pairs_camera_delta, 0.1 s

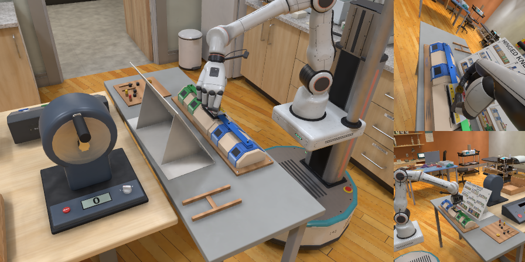R 78 -81 1364, -2 81 59, -19 57 -80, 8, tips 24 44 154, 25 86 156, 9 61 102, -14 57 90, -30 56 81. Base. Camera 825, 2 -81 -59

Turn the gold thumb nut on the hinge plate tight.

position x=+0 y=+0 z=+0 grip=-8 thumb thumb_x=+1 thumb_y=+10 thumb_z=-3 index index_x=+2 index_y=-9 index_z=-4 middle middle_x=+0 middle_y=+0 middle_z=-5 ring ring_x=+0 ring_y=+0 ring_z=-4 little little_x=+1 little_y=+1 little_z=-3
